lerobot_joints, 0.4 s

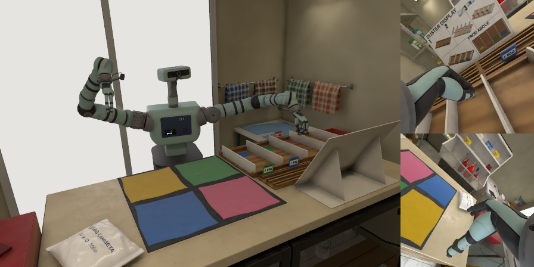R joints 106 85 -43 92 -139 136 163, 441 -331 348, 0 0 -100, 100 0 0, 81, tips 13 -10 103, 18 89 104, 3 90 105. L joints 15 101 1 77 116 -75 40, 469 607 123, 7 -11 -99, -92 -40 -2, 0, tips 12 -35 105, 18 -43 106, 3 -42 105. Torso joints 265. Base. Camera 1677 -218 589, -93 21 -31, 24 97 -5
{"right_j1.pos": 106.2, "right_j2.pos": 84.6, "right_j3.pos": -42.8, "right_j4.pos": 91.7, "right_j5.pos": -138.8, "right_j6.pos": 135.6, "right_j7.pos": 163.2, "right_grip.pos": 100, "right_thumb_x.pos": 12.6, "right_thumb_y.pos": -10.4, "right_thumb_z.pos": 103.3, "right_index_x.pos": 17.8, "right_index_y.pos": 89.0, "right_index_z.pos": 104.3, "right_middle_x.pos": 3.4, "right_middle_y.pos": 89.6, "right_middle_z.pos": 105.3, "left_j1.pos": 15.4, "left_j2.pos": 101.0, "left_j3.pos": 1.2, "left_j4.pos": 77.4, "left_j5.pos": 115.6, "left_j6.pos": -74.9, "left_j7.pos": 39.6, "left_grip.pos": 0, "left_thumb_x.pos": 12.0, "left_thumb_y.pos": -35.1, "left_thumb_z.pos": 104.8, "left_index_x.pos": 18.1, "left_index_y.pos": -42.6, "left_index_z.pos": 105.7, "left_middle_x.pos": 3.2, "left_middle_y.pos": -41.7, "left_middle_z.pos": 105.1, "t1.pos": 264.9, "forward.pos": 0.0, "left.pos": 0.0, "turn_left.pos": 0.0}

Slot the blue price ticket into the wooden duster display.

{"right_j1.pos": 106.2, "right_j2.pos": 84.7, "right_j3.pos": -42.8, "right_j4.pos": 91.8, "right_j5.pos": -138.8, "right_j6.pos": 135.6, "right_j7.pos": 163.3, "right_grip.pos": 100, "right_thumb_x.pos": 12.6, "right_thumb_y.pos": -10.3, "right_thumb_z.pos": 103.3, "right_index_x.pos": 17.8, "right_index_y.pos": 89.0, "right_index_z.pos": 104.3, "right_middle_x.pos": 3.4, "right_middle_y.pos": 89.6, "right_middle_z.pos": 105.3, "left_j1.pos": 43.2, "left_j2.pos": 93.6, "left_j3.pos": -22.7, "left_j4.pos": 74.0, "left_j5.pos": 112.8, "left_j6.pos": -78.8, "left_j7.pos": 41.4, "left_grip.pos": 0, "left_thumb_x.pos": 12.8, "left_thumb_y.pos": -38.2, "left_thumb_z.pos": 103.9, "left_index_x.pos": 17.2, "left_index_y.pos": -40.3, "left_index_z.pos": 105.2, "left_middle_x.pos": 3.3, "left_middle_y.pos": -40.9, "left_middle_z.pos": 104.8, "t1.pos": 265.1, "forward.pos": 0.0, "left.pos": 0.0, "turn_left.pos": 0.0}
